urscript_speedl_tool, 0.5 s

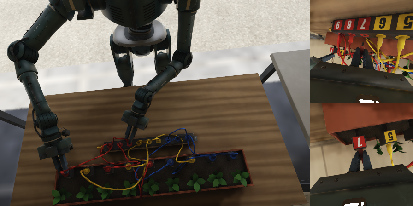R -394 755 40, 22 51 -83, 97 0 25, 11. L -152 811 176, -36 50 -79, 91 0 -41, 11. Base. Camera 1729, -4 92 40, 100 4 0

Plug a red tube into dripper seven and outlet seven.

speedl(in_tool([-0.017, 0.000, -0.008, 0.00, -0.05, -0.01]), a=5) # right
rq_move(200) # right
speedl(in_tool([0.000, 0.000, 0.000, 0.00, 0.00, 0.00]), a=5) # left
rq_move(255) # left
set_base([0.000, 0.000, 0.000])
